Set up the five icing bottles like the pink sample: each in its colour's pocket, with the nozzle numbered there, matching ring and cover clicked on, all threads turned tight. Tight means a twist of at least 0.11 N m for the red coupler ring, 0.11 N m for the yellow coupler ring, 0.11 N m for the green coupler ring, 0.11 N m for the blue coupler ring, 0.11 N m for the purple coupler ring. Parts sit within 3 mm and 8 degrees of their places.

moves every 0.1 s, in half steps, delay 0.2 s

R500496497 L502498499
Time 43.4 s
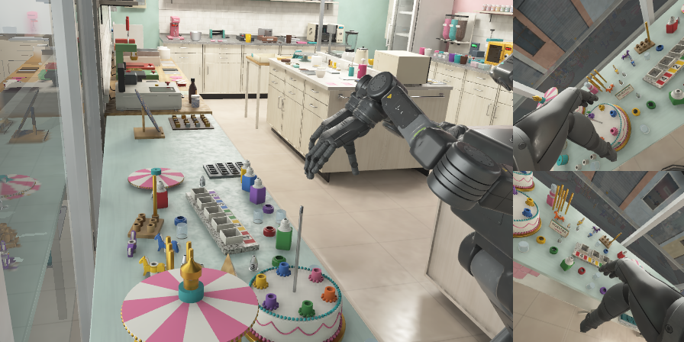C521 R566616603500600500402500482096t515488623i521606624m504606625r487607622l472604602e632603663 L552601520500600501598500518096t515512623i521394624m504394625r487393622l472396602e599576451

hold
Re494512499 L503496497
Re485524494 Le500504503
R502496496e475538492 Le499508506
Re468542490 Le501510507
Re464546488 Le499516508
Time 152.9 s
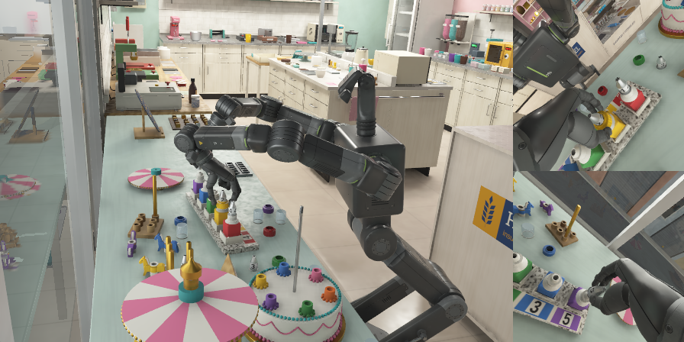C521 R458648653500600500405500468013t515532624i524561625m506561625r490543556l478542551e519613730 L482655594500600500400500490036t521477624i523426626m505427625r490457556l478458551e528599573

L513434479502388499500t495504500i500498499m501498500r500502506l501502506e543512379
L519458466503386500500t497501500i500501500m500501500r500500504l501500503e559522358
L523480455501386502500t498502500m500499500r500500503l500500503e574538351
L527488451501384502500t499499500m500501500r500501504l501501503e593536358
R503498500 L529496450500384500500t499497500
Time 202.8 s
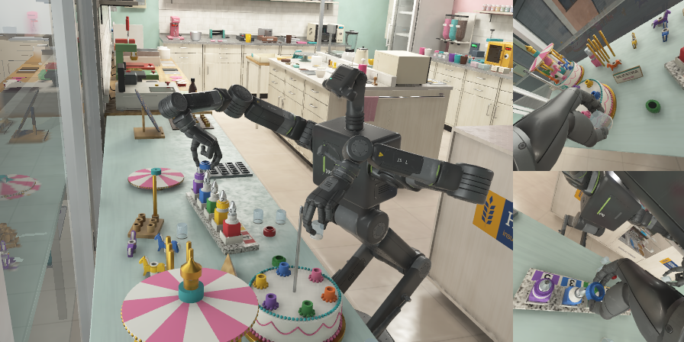C521 R465640632500600500600500509031t515523624i523569625m506570625r490542557l478541552e487597685 L548643530500600500578500563027t515473624i523432625m506431625r490458556l478459551e645612539

R501500504500498500500 Lt501487496
hold
hold
hold
R499514506t501517496m500492497r500501500
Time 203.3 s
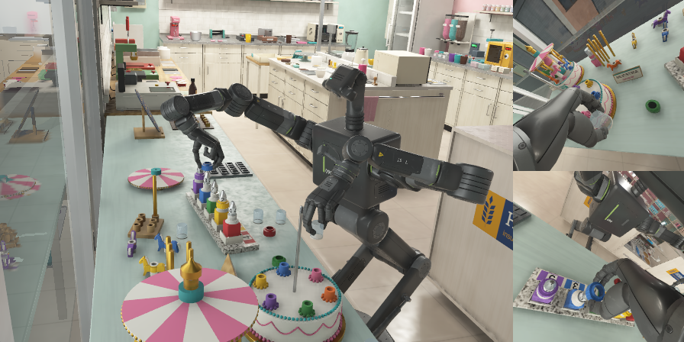C521 R466641633500600500599500516031t515523624i523569625m506570625r490542556l478542551e488596686 L548643530500600500578500563026t515473624i523432625m507431625r490457556l478459551e645612539

R496528508t501518495i499491498m500491497e486524511
R496542508e480536517
R498544504t501519495e480536511
R500542503e487526506
R503536503
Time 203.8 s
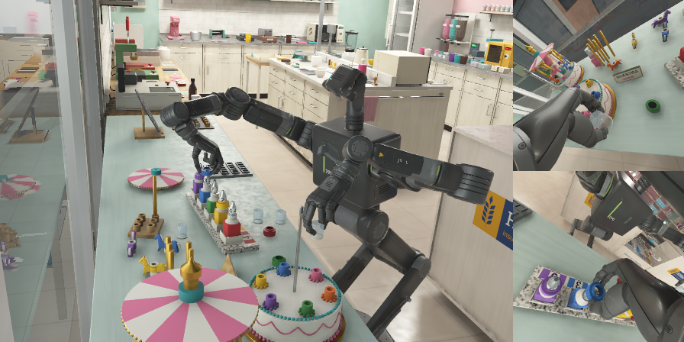C521 R466647634500600500599500516031t515524624i524569625m506570625r490543556l478542551e485600688 L548643530500600500578500563026t515473624i523432625m507431625r490457556l478459551e645612539

R503526503
R501520504
R500512503
R500508503500508500500
R500504503500548500500e487514544
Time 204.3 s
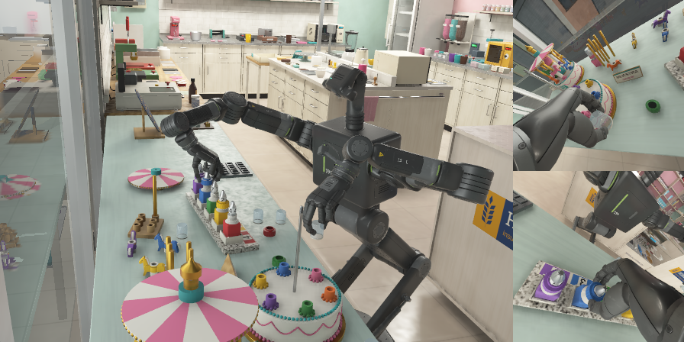C521 R466655634500600500599500516031t515524624i524569625m506570625r490543556l478542551e483604690 L548643530500600500578500563026t515473624i523432625m507431625r490457556l478459551e645611539

R501502504500594500500e478522593
R499502506500622500500e481528627
R498500507500626500500
R498500504500628500500e512494628
R498500504498626501500
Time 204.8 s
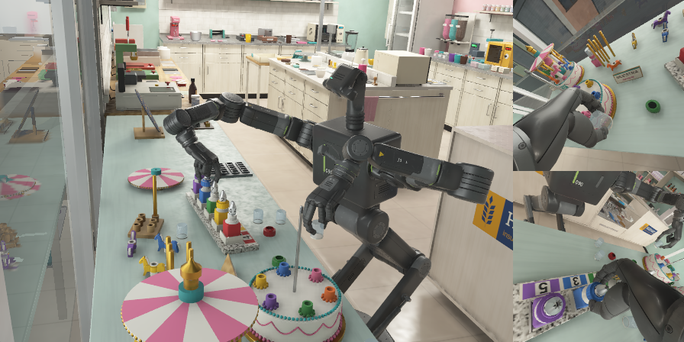C521 R466656634500600501590500456031t514524624i524569625m506571625r490543556l478542551e480608704 L548643530500600500578500563026t515473624i523432625m507431625r490457556l478459551e645611539

R498500504498618501500e529468592
R498500504498612501500 Lt502488497i500507498m499508497
R500500503498602501500t503518496m500490497e538442546
R501500504497594500500
R501500504500586500500e544416497
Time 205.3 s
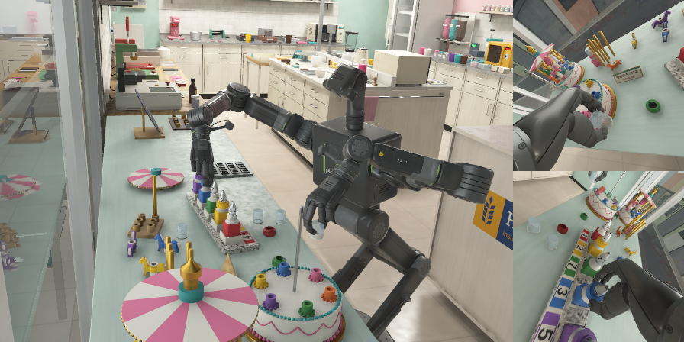C521 R466656634500600501511501401031t515524624i524570625m506571625r490543556l478542551e485603729 L548643530500600500578500563026t516473624i524433625m506432625r490457556l478459551e645611539

R500500503500582500500
R501500502502578499500e536430468
R503502503500576500500e514466470
R501502502500580500500e496492470
R500502503500592500500e480510457
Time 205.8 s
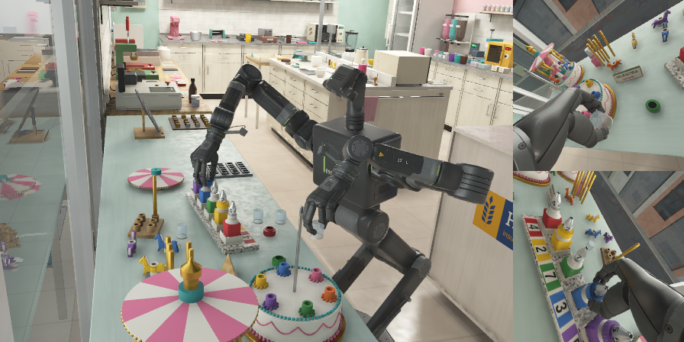C521 R466656634500600500443500418031t516524624i524570626m506571625r490543556l478542551e495584729 L549643530500600500578500563026t516473624i524433625m506432625r490457556l478459551e645612539

R500502503502604499500e467526441
R501502502502614499500e462534420 Lt500487497i499506498
R501502502502622499500
R501502502502626499500
R501502502502628499500
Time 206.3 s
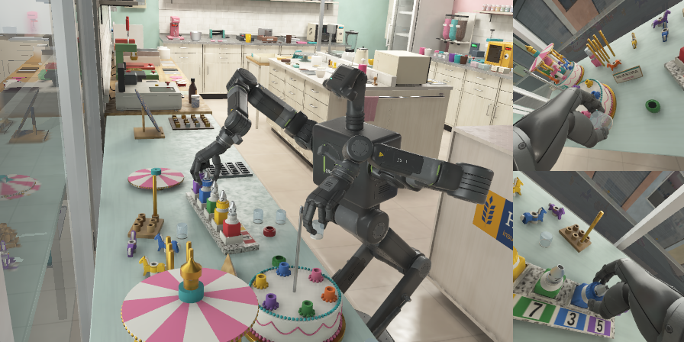C521 R466656634500600500401500487031t516524625i524570625m506571625r490543556l478542551e491587717 L548643530500600500578500563026t516474624i524433625m506432625r490457556l478459551e645612539

R501504502502628499500e511504387
R501504502500626497500e516506396
R503504503500628497500t500518495
R503502503500626497500
R503502503500604497500e500532446
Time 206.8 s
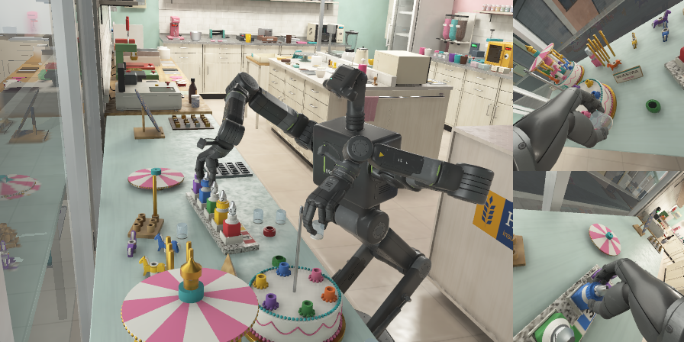C521 R466656634499600500442500581031t516524625i524569625m506570625r490543556l478542551e492587690 L548643530500600500578500563026t515474624i524433625m506432625r490457556l478459551e645612539

R503502503500580497500
R503502503500566497500
R504504502500560497500t503517496i499493498m500492498e512504464
R503504503499546496500t501508498i500497499m500496499e526484466
R503502500497530497500t500501500i500501500m500501500e527480470
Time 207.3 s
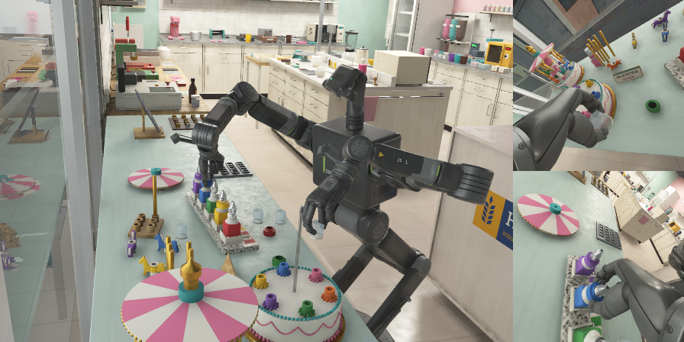C521 R466656634499600501515500599031t514523624i524569625m506570625r490543556l478542551e492593678 L548643530500600500578500563026t515474624i524433625m506432625r490457556l478459551e645612539

R503502500497514497500t500499500i500501500
Rt500499500i500502500m500502500
Rt500498500i500503500m500502500
Rt500497500i500504500m500504500
Rt501494500i500507500m500506500r500498503l501498502
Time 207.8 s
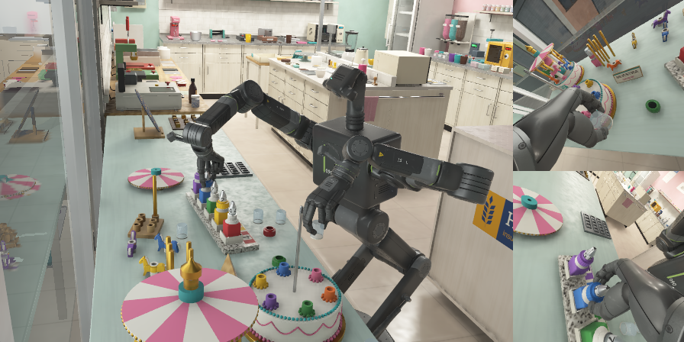C521 R466657634500600500533500595036t513521624i524571625m506572625r490543556l478542551e496590673 L548643530500600500578500563026t515474624i524433625m506432625r490457556l478459551e645611539

Rr500499503l500499503
Rt501497500r500498507l501498505
R501498504500490500500r500499505l500499503
R499496506500448500500r500500504l501498503e490498526
R501494504498404501500r500500502l500499503
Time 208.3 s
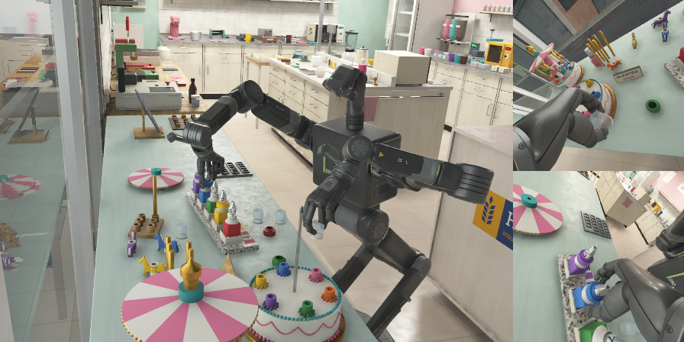C521 R466657634500600500532500595048t514515624i524578625m506578625r490541562l479540555e496590673 L548643530500600500578500563026t515474624i524433625m506432625r490457556l478459551e645611539

R500494503498378501500r500500502
R501494502498372501500
R503496503500372500500r500499501l500500501
R501498504500374500500e480492592
R498498504498372501500
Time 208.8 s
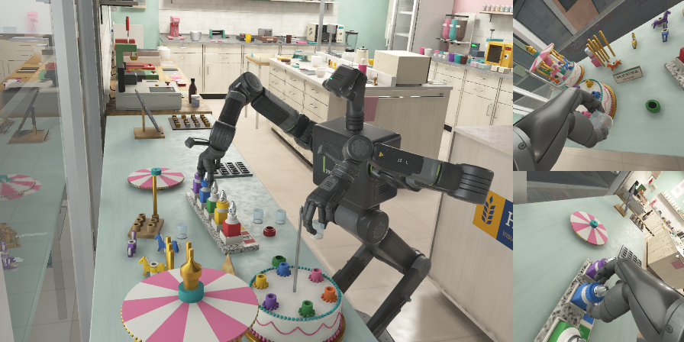C521 R466656634500600500449500586048t515515624i524578625m506578625r490541565l478539559e495585683 L548643530500600500578500563026t515474624i524433625m506432625r490457556l478459551e645612539

R498498504498374501500
R500498503498374501500
R501498502500374500500e484536619
R500498503500378500500
R498498504498384501500e492552603
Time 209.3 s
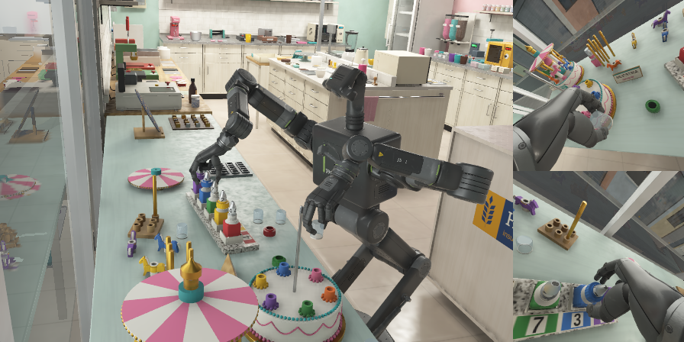C521 R466656634500600500400500494048t515515624i524578625m506579625r490540566l478539559e490586709 L548643530500600500578500563026t515474624i524433625m506432625r490457556l478459551e645611539

R498498504498394501500
R498498504498402501500
R500500503499406498500
R498498501499410498500e478578523
R498498501500408500500e470594504
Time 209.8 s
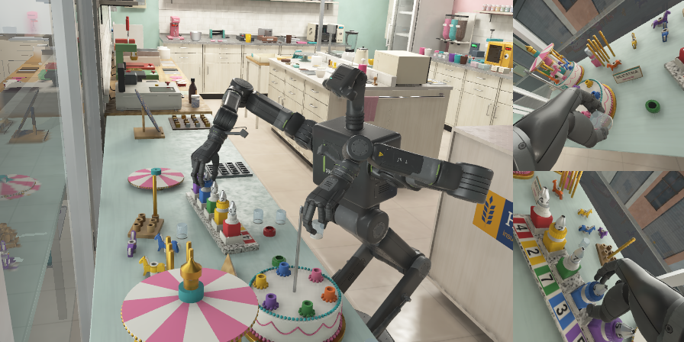C521 R466656634499600500445500416048t515515624i524578625m506579625r490540566l478539559e488598732 L548643530500600500578500563026t515474624i524433625m506432625r490457556l478459551e645611539

R498500504500408500500
R500500503500400500500
R501498502498396501500
R503498500498386501500
R503498500498378501500
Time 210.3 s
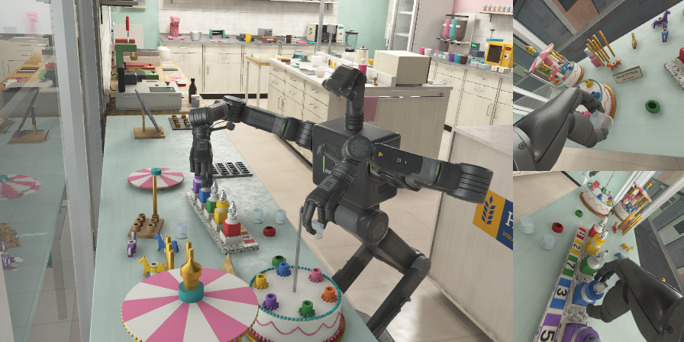C521 R466656634500600501522501402048t515515624i524578625m506579625r490540566l478539559e482615731 L548643530500600500578500563026t515474624i524433625m506432625r490457556l478459551e645612539

R503500500500372500500e483508379
R503500500500374500500
R503498500500392500500
R504498502500416500500e506492412
R503498503501430502500
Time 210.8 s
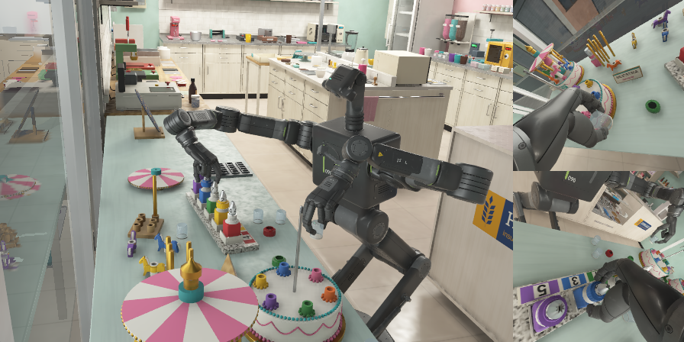C521 R466656634500600499595499468048t515515624i524578625m506579625r490540566l478539559e477620707 L548643530500600500578500563026t515474624i524433625m506432625r490457556l478459551e645612539

R503498503500436503500t500503500i500498500m500498500e516456440
R501500502500434503500t501504500e526430440
R498498501500436503500t500502500e537410438 Le498496501
R501498502501434502500t500504500i499498500m500498500e546418436
R500498503501438502500t501510498i499495499m500495499r500501498l501501498e544436440
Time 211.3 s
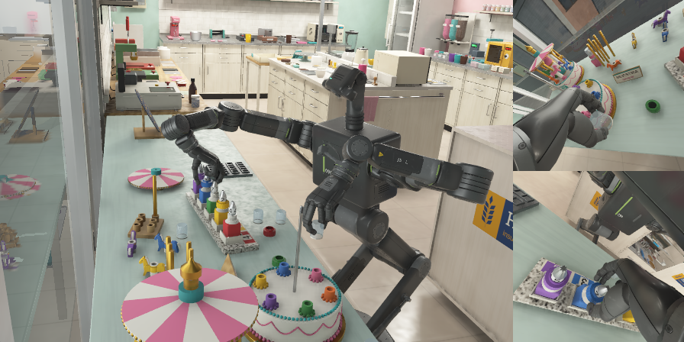C521 R466656634501600500596500527044t515518624i524576625m506577625r490540566l478539559e480613690 L548643530500600500578500563026t515474624i524433625m506432625r490457556l478459551e645612539

R498496504500454500500t500504500i500496500m500496500r500500501l501500500e532460460
R498500504500474500500t500503500i500496500m500496500r500500501
R499498506500490500500t500497501i500502501m500496501
Rt500499500i500501500m500501500
Rt500507499i500498500m500499500r500500499
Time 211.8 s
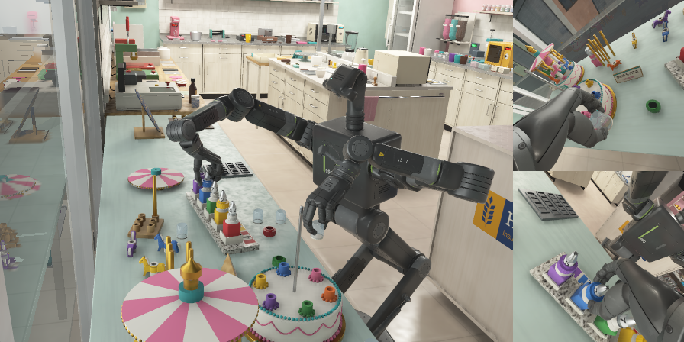C521 R466656634500600500579500562035t515522624i524572625m506572625r490540566l479539559e489599679 L548643530500600500578500563026t515474624i524433625m506432625r490457556l478459551e645611539

R501500502t500511498i500494499m500496498r500500497l500500498
Rt500508499i500496500m500497499
Rt500508498i500496499m500494498r500500497l501500497
Rt501510498i499495499r500500497
Rt501512497m500493498l501501497
R500500503r500500497
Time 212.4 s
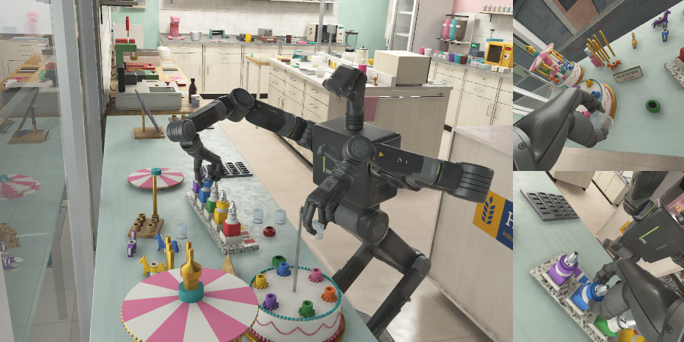C521 R466656634500600500579499562032t515523624i524570625m506571625r491540563l479539556e489599678 L548643530500600500578500563026t515474624i524433625m506432625r490457556l478459551e645611539

Rl500500498
Rr499500497l500500498
hold
hold
R503502503498546501500i500495499r500501499l500501499e479520531
R501502504498594501500e458546571 Le497508497
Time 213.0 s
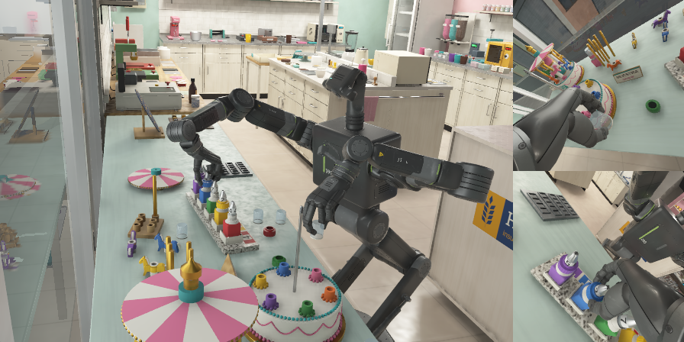C521 R466656634500600500579499562032t515524624i523570625m506571625r490540558l479540552e489599678 L548643530500600500578500563026t515474624i524433625m506432625r490457556l478459551e645611539

R498502507499622498500t501513497l500501499e453550603
R497502505500626497500t501515497i499494499m500492498r500501499l500501499e465540615
R500500503502626499500t501517496i499493499m500491498e477532626
R500500503500630500500t502517496r500502499
R500500503498630501500i499492498
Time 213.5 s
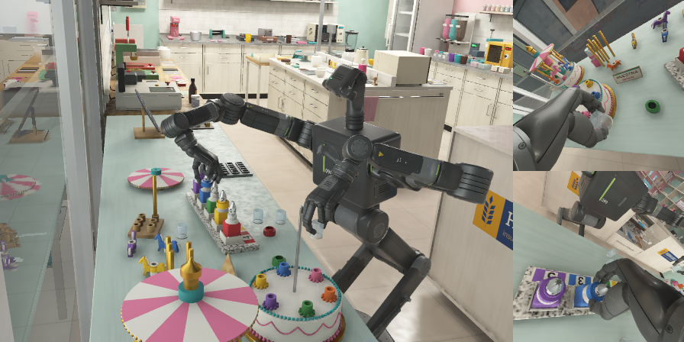C521 R466657634500600500599500486031t515524624i524570625m506571625r490541557l478541551e481606695 L548643530500600500578500563026t515474624i524433625m506432625r490457556l478459551e645611539

R498500504498628501500
R498500504499622498500e526478603
R498500504499614498500
R500500503498604501500
R500500503498596501500e536442538
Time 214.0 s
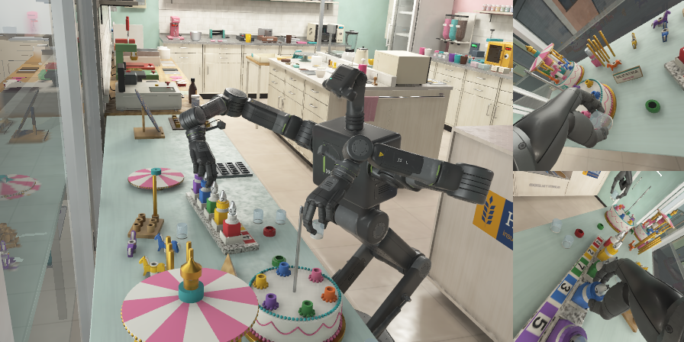C521 R466657634500600501536500407031t515525624i524570625m507571625r490543556l478541551e482607724 L548643530500600500578500563026t515474624i524433625m506432625r490457556l478459551e645612539

R500500503498586501500
R500500503500582500500
R500500503500578500500t501514497i498493499e530436480
R500500503502578499500t501516496i498492498e515462477
R501502502502580499500t501517496e497490474
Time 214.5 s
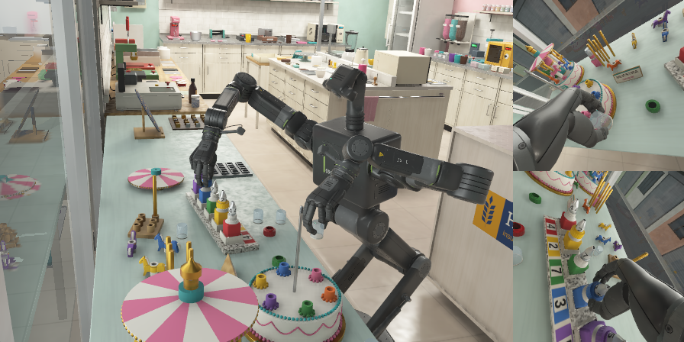C521 R466657634500600500461500408031t516525624i524570625m507571625r490543556l478541551e491593732 L548643530500600500578500563026t515474624i524433625m506432625r490457556l478459551e645612539

R500502503500590500500e481514464
R500502503500598500500e472522448
R500502503500610500500
R498502501502618499500
R501502502502626499500
